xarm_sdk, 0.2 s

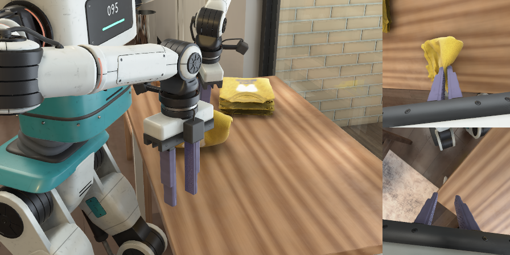R 370 -201 143, 0 0 -100, 43 90 0, 43. L 287 191 134, -14 21 -97, 54 -80 -25, 7. Base. Camera 637 -917 638, -29 86 -43, 95 32 0
right.set_servo_cartesian([370.2, -200.8, 142.8, 179.8, -0.1, 154.5])
right.set_gripper_position(288)
left.set_servo_cartesian([286.6, 190.5, 133.8, -165.4, 0.0, 34.0])
left.set_gripper_position(48)
base.move(0.0, 0.0, 0.0)

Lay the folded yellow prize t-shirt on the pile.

right.set_servo_cartesian([370.2, -200.7, 142.8, 179.9, -0.1, 154.5])
left.set_servo_cartesian([281.1, 200.4, 157.8, -167.9, 0.0, 34.0])
left.set_gripper_position(32)
